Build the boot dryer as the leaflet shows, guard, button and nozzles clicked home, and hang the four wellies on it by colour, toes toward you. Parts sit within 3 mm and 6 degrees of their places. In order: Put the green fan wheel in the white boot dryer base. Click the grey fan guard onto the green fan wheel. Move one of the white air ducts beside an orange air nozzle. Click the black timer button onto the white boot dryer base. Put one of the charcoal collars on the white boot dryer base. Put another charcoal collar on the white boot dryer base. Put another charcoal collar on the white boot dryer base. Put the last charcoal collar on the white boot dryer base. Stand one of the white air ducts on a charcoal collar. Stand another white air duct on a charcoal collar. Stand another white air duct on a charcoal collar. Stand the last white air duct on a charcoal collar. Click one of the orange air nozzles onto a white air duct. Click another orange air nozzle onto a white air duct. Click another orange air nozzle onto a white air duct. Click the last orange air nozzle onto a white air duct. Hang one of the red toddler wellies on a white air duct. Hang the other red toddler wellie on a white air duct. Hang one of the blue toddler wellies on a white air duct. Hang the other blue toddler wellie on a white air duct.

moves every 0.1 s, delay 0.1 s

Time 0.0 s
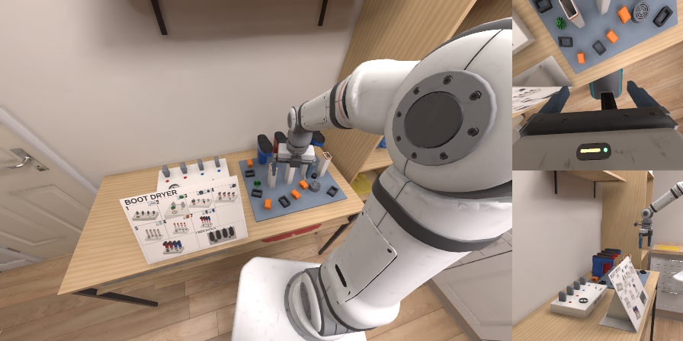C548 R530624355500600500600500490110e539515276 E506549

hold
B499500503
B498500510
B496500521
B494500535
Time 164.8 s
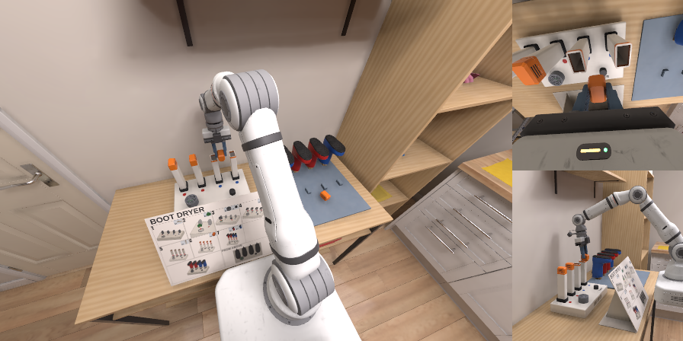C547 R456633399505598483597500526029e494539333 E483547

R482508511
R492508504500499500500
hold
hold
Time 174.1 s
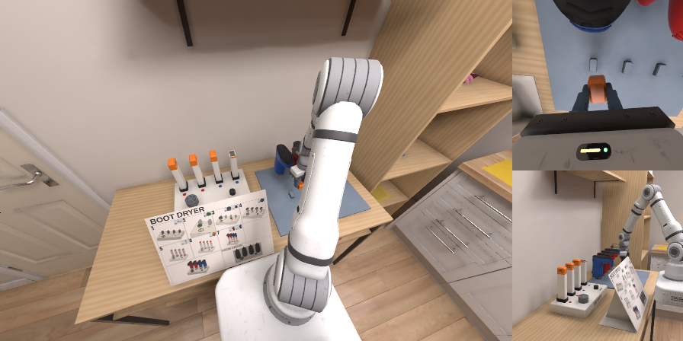C547 R548666384501600501590499544029e539533331 E483547

R450476509500503501500
R449475511500503500500
R450475512500503500500
R451476514500503501500
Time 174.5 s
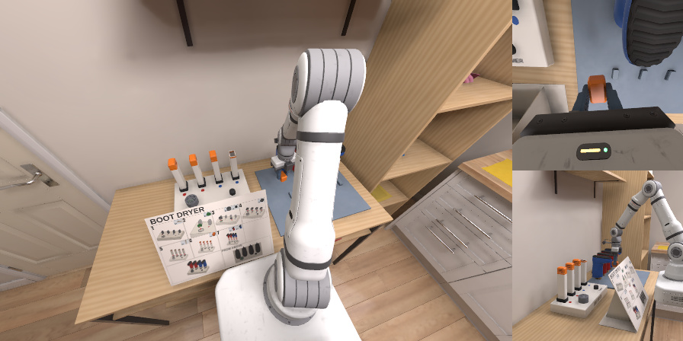C547 R527656388501600501592499540029e527528325 E483547

R451477515500502501500
R451476517500502501500
R451476518500503501500
R452477520500503500500
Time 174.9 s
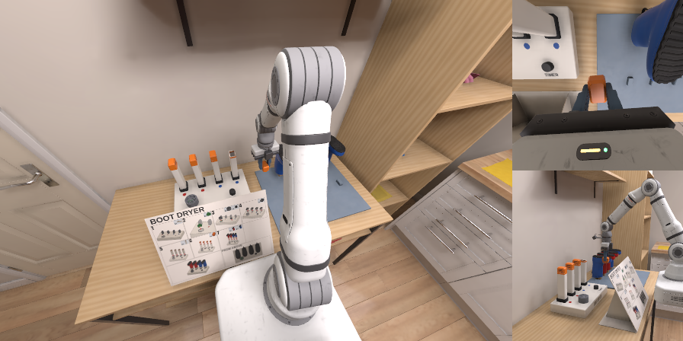C547 R506645394500600501593499537029e518527323 E483547

R453477521500502500500
R453477522500502501500
R454478523500503501500
R455481523501503500500
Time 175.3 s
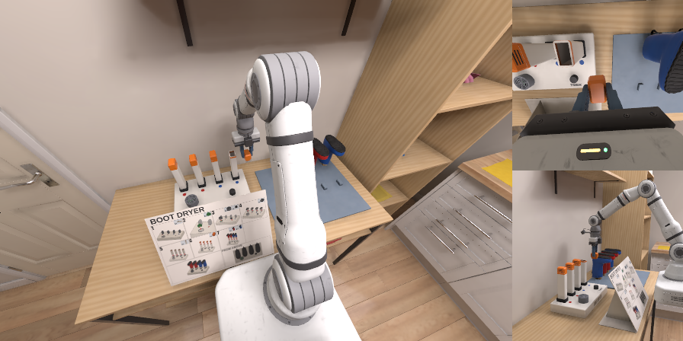C547 R485635403500600500594500533029e510529325 E483547

R458487522501502500500
R470499516
R483509510500501501500
R493508505
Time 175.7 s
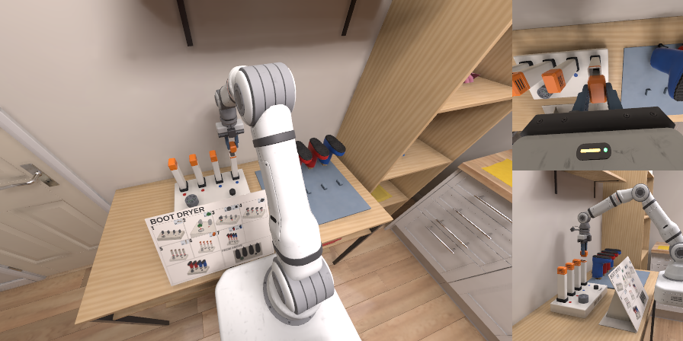C547 R470632411501600501595499531029e503535331 E483547

hold
R500500499
hold
hold
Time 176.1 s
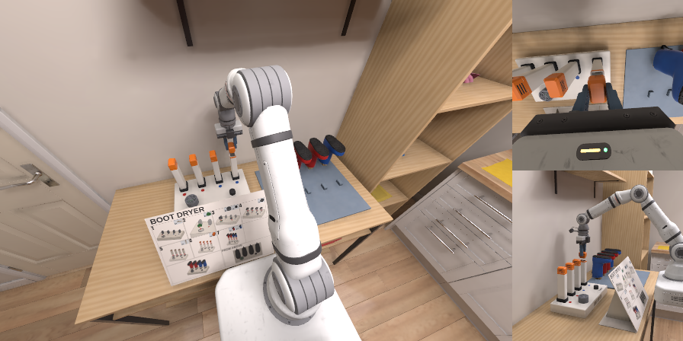C547 R469634412500600501595500530029e502536333 E483547

hold
R501506499
R501512500500501500500
R500514500
R500512500
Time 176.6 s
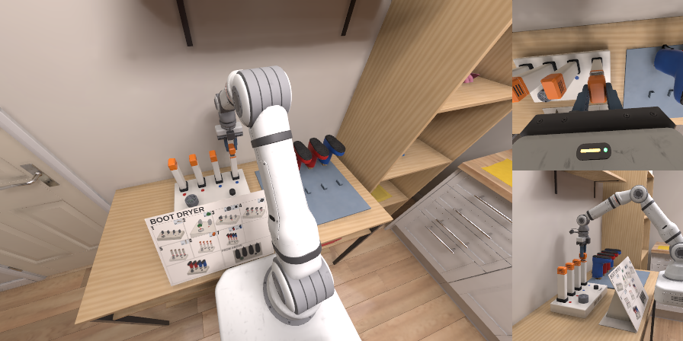C547 R469636412500600501596500530029e501537334 E483547

R500510500
R500511500
R500514500
R500515499
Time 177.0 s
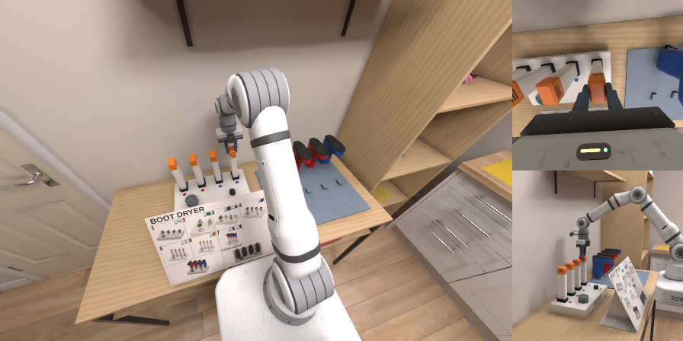C547 R469640412500600502596500529029e501538335 E483547

R500518499
R500520500
hold
R500518500
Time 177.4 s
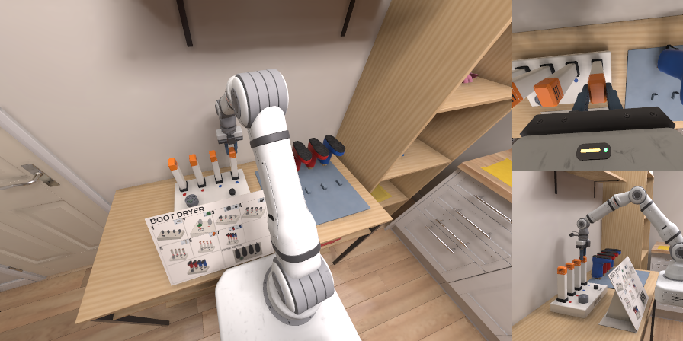C547 R469641413500600502596500529029e500539336 E483547

hold
hold
R500509500
R500502500500500500513
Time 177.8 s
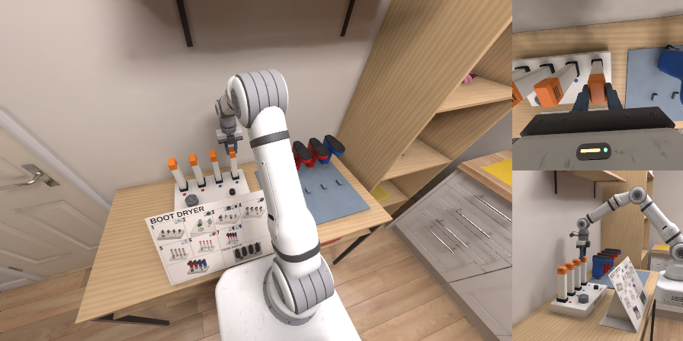C547 R468641413500600502596500529029e500539337 E483547

R500500499
hold
hold
hold
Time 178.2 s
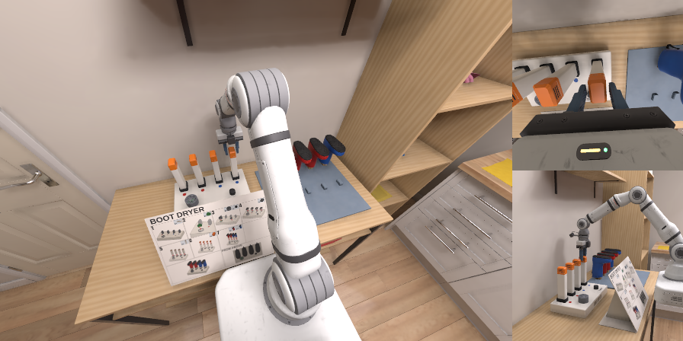C547 R469641412500600502596500529042e501538335 E483547

hold
R501486500
R502472500500500500533
R510463502
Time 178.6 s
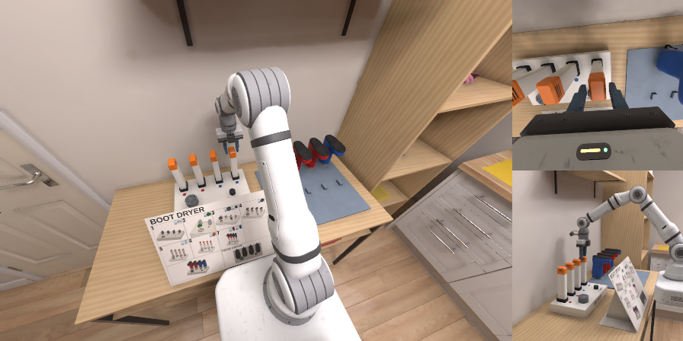C547 R469637412500600502596500529042e501538334 E483547

R521464505
R537473509
R549487511
R555499513
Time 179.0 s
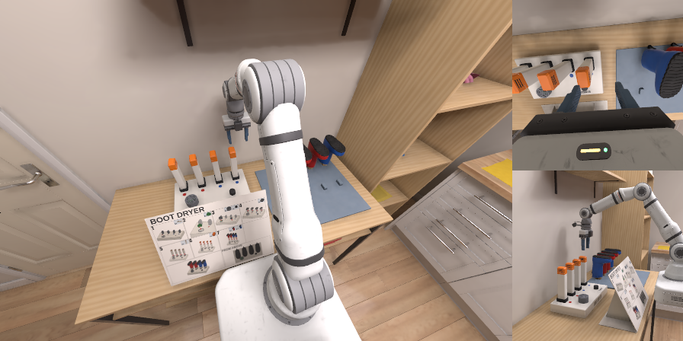C547 R480624415500600502596500529069e507533330 E483547

R555506514
R555510513
R555512513
R555512513
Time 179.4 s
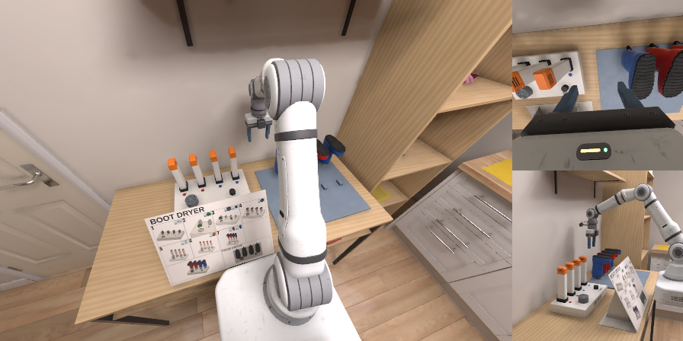C547 R504627420499600502596500529075e516534333 E483547

R555512514
R555512513
R555512513
R554512513
